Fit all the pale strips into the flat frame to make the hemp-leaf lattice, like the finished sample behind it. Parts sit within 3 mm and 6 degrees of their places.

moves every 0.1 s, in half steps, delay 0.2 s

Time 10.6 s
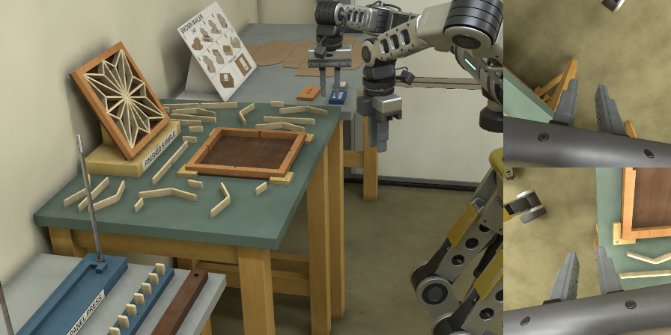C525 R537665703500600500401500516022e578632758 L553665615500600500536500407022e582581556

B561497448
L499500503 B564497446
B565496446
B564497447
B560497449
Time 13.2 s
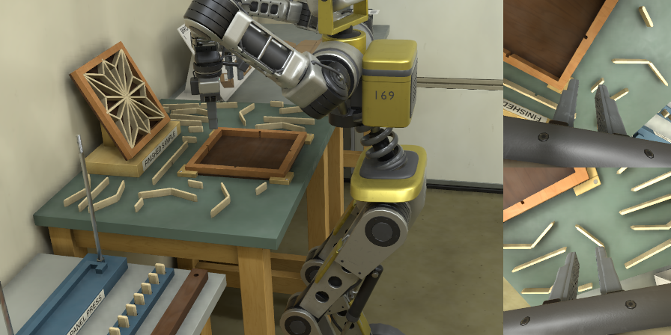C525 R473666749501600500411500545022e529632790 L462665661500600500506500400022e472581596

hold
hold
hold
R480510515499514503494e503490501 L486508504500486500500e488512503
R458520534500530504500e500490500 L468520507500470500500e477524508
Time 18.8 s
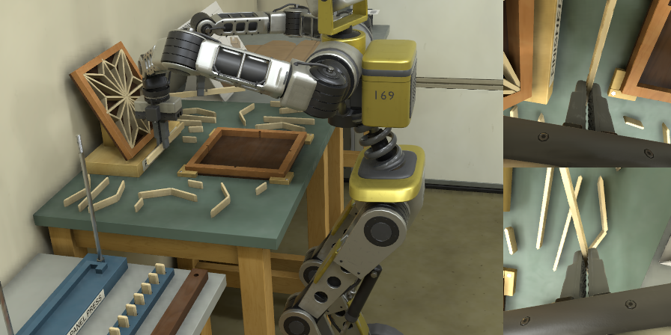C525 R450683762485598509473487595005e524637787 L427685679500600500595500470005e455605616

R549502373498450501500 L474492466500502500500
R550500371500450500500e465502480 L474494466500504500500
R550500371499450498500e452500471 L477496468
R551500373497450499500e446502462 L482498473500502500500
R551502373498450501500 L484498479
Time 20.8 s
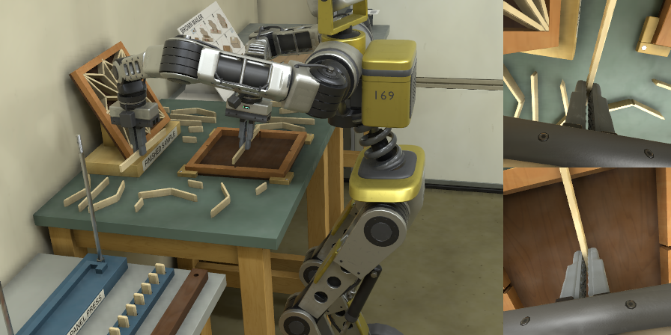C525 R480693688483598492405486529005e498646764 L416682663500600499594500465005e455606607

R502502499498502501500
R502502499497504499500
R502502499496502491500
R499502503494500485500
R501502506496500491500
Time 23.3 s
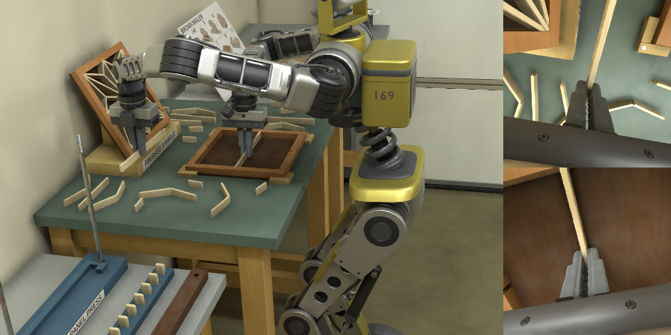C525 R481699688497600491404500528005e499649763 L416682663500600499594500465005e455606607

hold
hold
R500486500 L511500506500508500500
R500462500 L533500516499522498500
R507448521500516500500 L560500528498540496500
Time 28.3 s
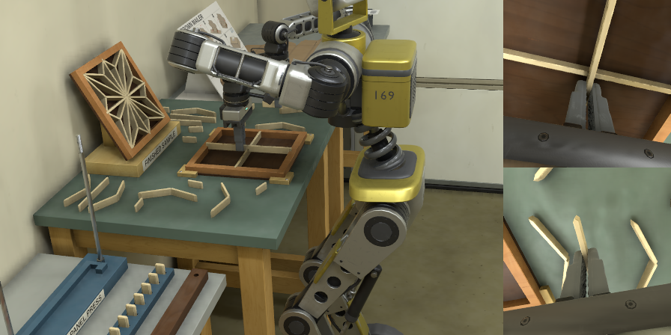C525 R506689749500600499529501596005e562634795 L477697694501600501471501404005e456610633

L500500504
L498502505
L499502503
L502506499
L502510499
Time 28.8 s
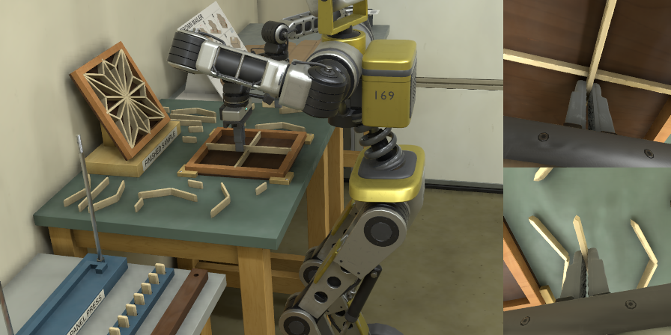C525 R506689749500600499529501596005e562634795 L477697695500600500471500404005e456610634

L500510500
L500506500
hold
hold
L500502500500500500510
L500502500500500500508
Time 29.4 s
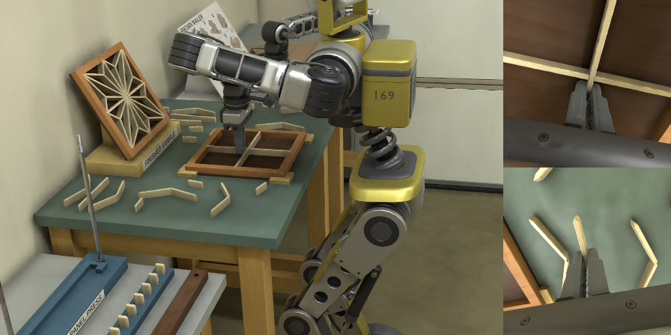C525 R506689749500600499529501596005e562634795 L478699695500600500471500404005e456611634

L500500500
hold
R494500492500496500500 L500484500
R485500476500492500500 L500458500
R470500456501486502500 L476444486501514502500
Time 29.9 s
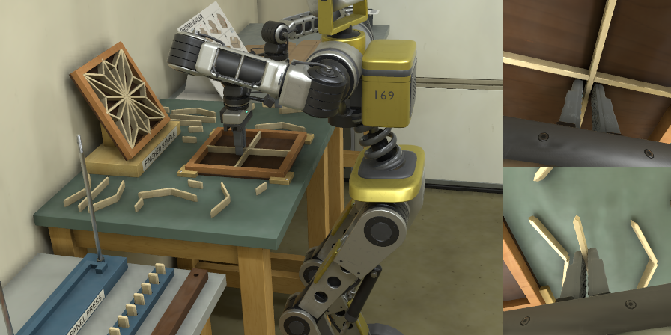C525 R506689749500600499529501596005e562634795 L478699695500600500471500404013e456611634

R454500435501480502500e397520491 L435450461502538504500
R443500420501474502500 L404466440502556504503
R441500415501472502500 L390486433502564504500
R441500415499472503500 L387500432502566504500
R441500415499472503500 L387504432502568504500
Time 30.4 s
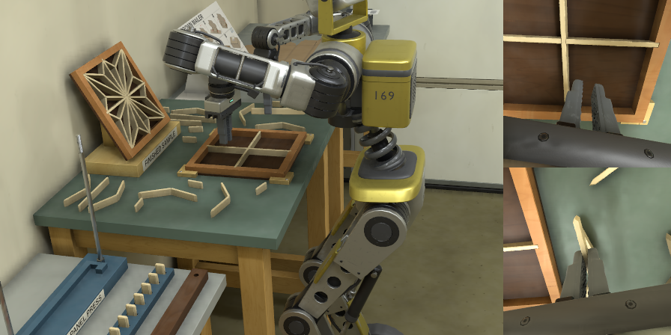C525 R496689735499600500513500599005e540639792 L465687687498600502449501414013e455607620

R440500413499472503500 L387504432503568503500e502522429
R442500412501472502500 L389504431503568503500
R442498412499472503500 L387504432503568503500
R440500413499472503500 L388504434503570503500
R440500413499472503500 L389502435505568502500
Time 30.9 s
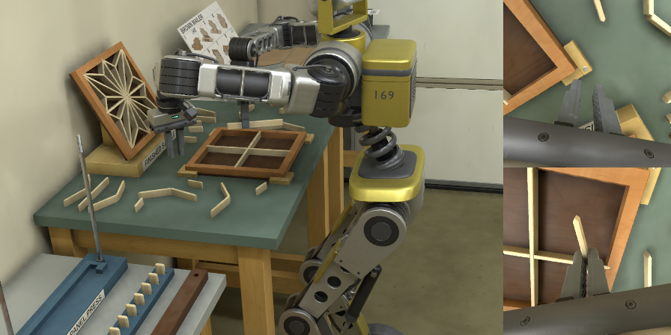C525 R478689709498600500484500599005e506643773 L431688667498600506406501467016e454615596

R440502413499472503500 L386502439504566500500
R447504425499476503500 L392504454503554501500
R460506443498480501500 L409506481501534502500
R469506455498484501500 L421506500501520502500
R476510465499488503500 L439514505501512502500
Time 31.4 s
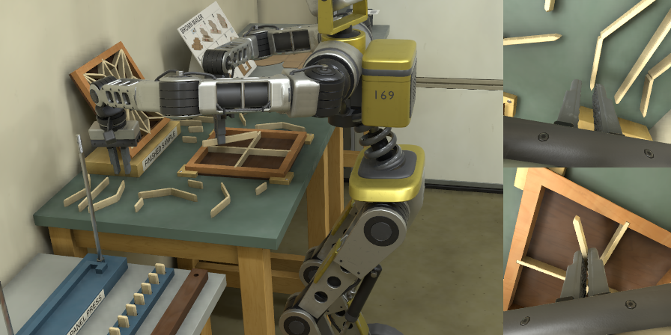C525 R464689688497600499462500592005e492643755 L403689652503599510402501519016e453622597

R482514475499492503500 L463526505
R492514486 L484526507
L493512505
hold
hold
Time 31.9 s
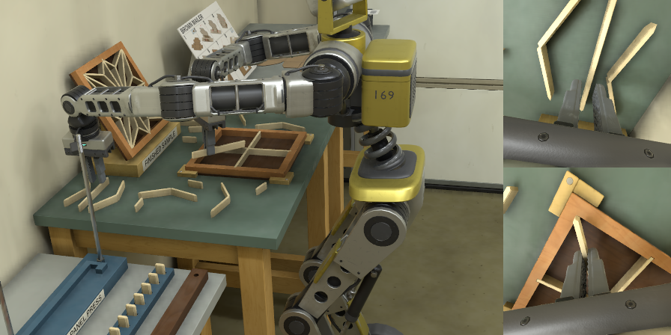C525 R458692680496600498452500588005e489644747 L390694652504599510404501528016e451630612

hold
hold
R499504503 L500508504500502500500
R499508503 L501518506
R501510502 L502524505
R501508502 L501524502
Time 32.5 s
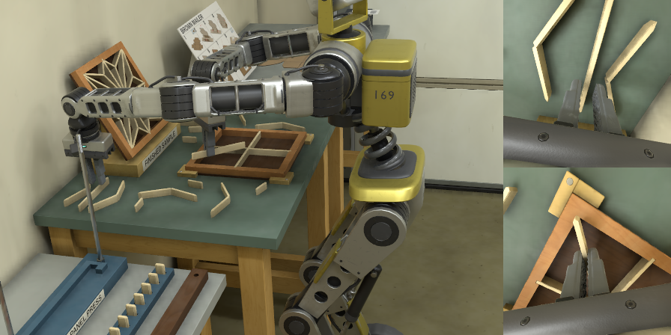C525 R458693680496600498453500588005e489644747 L389695652503599510404500529016e451630613

R505506502 L501518502
R509502505499502498500 L501512502
R506502504501502497500 L501508502
R503504501502500495500 L501504502500500500484
R504506498504496494500 L500502500
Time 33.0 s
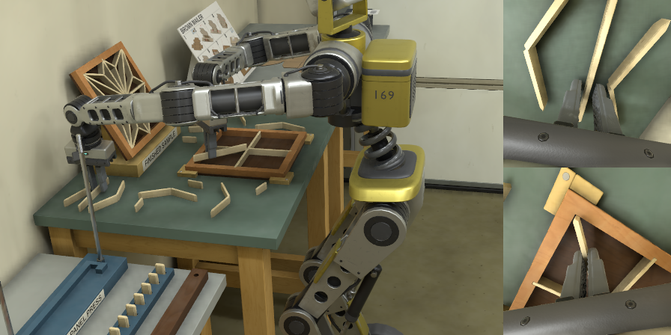C525 R459694680496600497453501589005e489645748 L390700653503599510404500529016e451633614

R504504498
R503504501 L500500500
R500504504501504497500
R499508503
R498510501502500499500 L500496500
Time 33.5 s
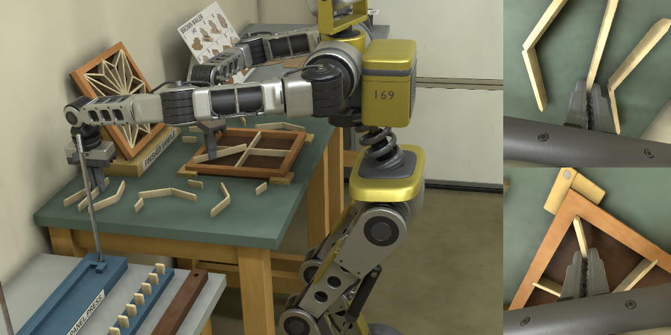C525 R459695680499600499453500588005e489645746 L390700653503599510404500529004e451633615

R497514499 L500480500
R499514498 L500458500
R500512500 L500446500
R500512500 L500446500
L500466500
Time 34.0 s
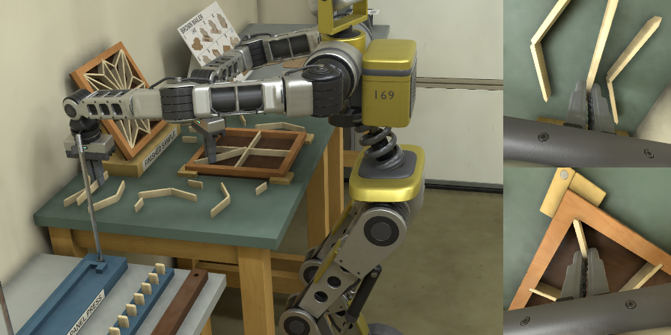C525 R458698680500600500453500588005e489646746 L390693653503599510404500529004e451629613

L500488500
hold
hold
R500502500500498500510
R500502500500498500508
hold
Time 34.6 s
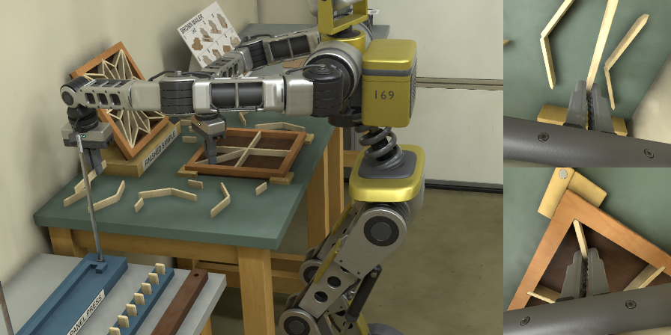C525 R458699680500600500453500588005e489647746 L390688653503599510404500529004e451627613

hold
R500494500 L504500498
R500474500 L524500496500498500500
R498452505500502500500 L550500493500496500500
R495450533500512500500 L576498499500492500500e515468419
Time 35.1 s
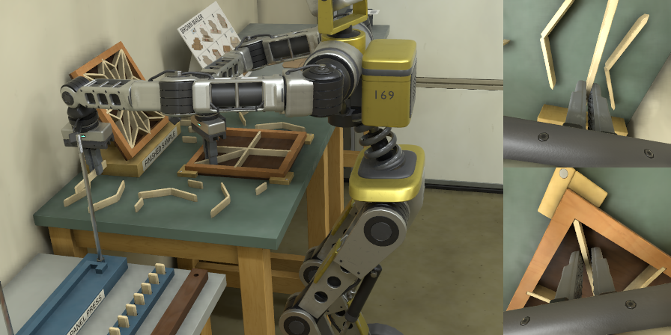C525 R458698680500600500452500588013e489646746 L391688653503599510404500529004e451626609

R490460566500522500500 L593498507502488499500
R486472592499528498509 L604500518501482497500
R481486607499534498500 L613500529501476497500
R478498619500538500500 L619500537502472499500
R480504623500540500500 L620500543502470499500
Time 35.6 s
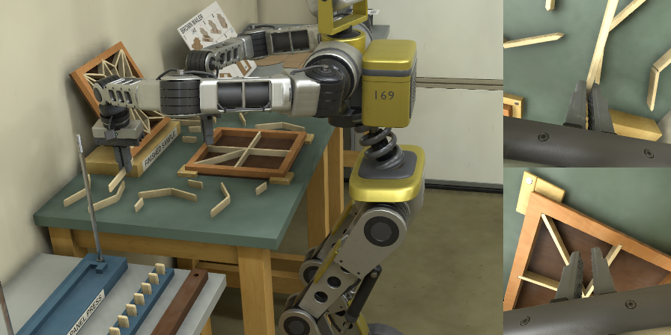C525 R456688693500600500465500594021e492641755 L411688654502599511402499519004e454620593

R481504624502540499500 L619500546501470497500e503476503
R480506623502540499500 L619502546501470497500
R474506621500538500500 L618500544502470499500
R467504619500536500500 L618500544502470499500
R451504611502532499500 L618500544502468499500
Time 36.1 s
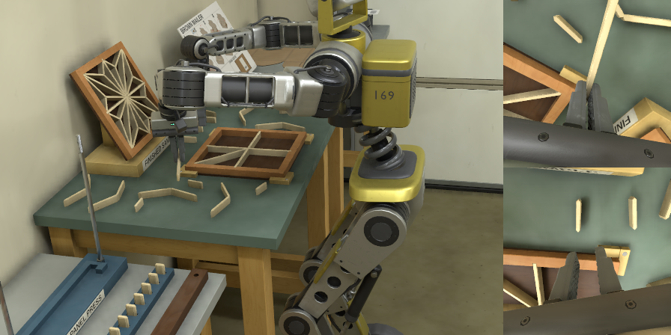C525 R451688726500600500502500600022e505641773 L443688665499599512400500492004e456614590

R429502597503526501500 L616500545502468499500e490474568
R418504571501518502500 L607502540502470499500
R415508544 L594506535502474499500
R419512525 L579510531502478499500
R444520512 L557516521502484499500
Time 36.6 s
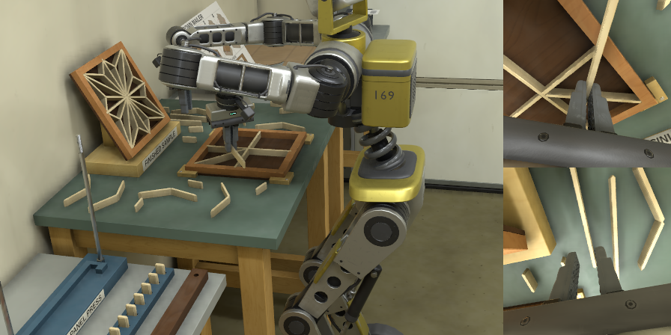C525 R436689754501600499530501596022e505639773 L475688677494599513407499464004e454609607

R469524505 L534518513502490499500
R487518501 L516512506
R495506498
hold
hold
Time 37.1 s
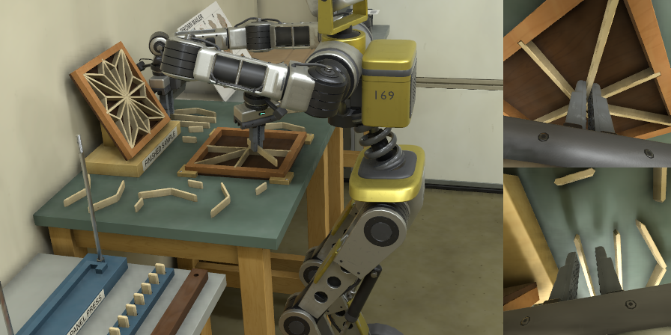C525 R423694758500600499530501595022e495639761 L488692682493599513412500453004e454610620

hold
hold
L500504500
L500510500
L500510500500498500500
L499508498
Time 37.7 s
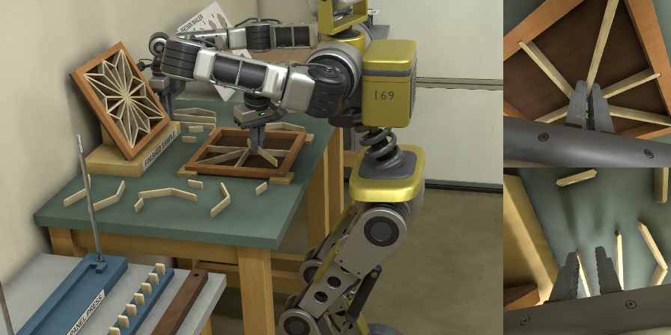C525 R423694758500600500530500595022e495639761 L488693682493599513412500453004e454610621

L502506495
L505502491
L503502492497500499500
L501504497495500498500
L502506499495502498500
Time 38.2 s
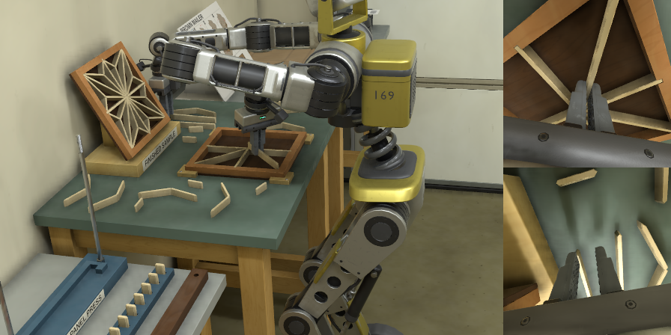C525 R423694758500600500530500595022e495639761 L489694681493599513412500452004e454611620

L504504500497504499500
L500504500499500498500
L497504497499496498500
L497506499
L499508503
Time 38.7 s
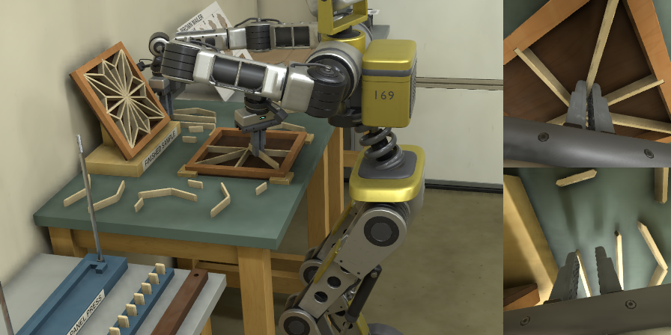C525 R423694758500600500530500595022e495639761 L489695681495599510412500452004e453612621

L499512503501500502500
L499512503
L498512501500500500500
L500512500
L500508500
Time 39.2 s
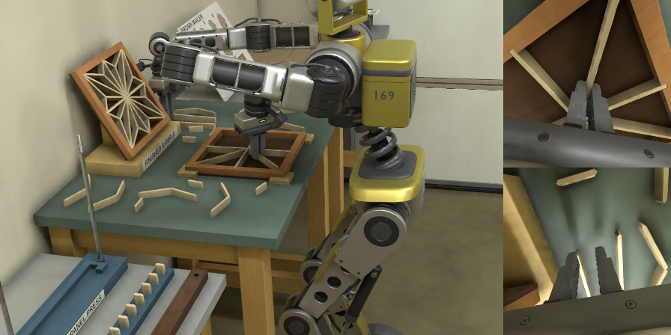C525 R423694758500600500530500595022e495639761 L489698681494599510412500452004e453614622

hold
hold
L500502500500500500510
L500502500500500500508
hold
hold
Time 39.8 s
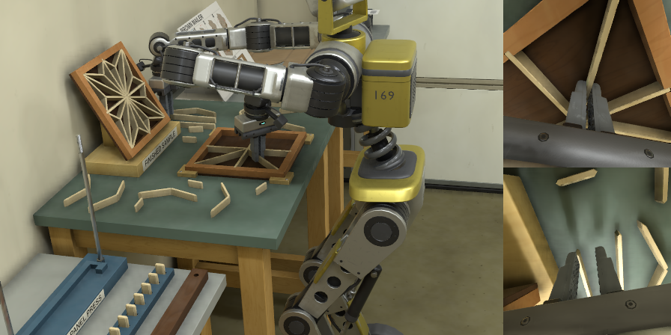C525 R423694758500600500530500595022e495639761 L489699681495599510412500452014e453614623

R504500498 L500486500e504484500
R510500498 L500462500
R518498496501500502500 L491448480497504499500
R523496492 L476450445495510498500
R527496488501500502500 L464464413495512498509
